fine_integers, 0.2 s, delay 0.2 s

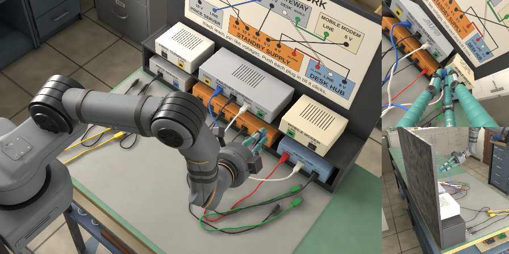R 604 -299 194, 94 8 -34, 34 3 94, 16. Base. Camera -140 -620 1257, 48 36 -80, 64 -77 4
60409,-29945,19409,14090,15341,10819,1633,0,0,0

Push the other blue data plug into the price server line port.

60406,-29924,19417,14090,15343,10816,37,0,1616,2
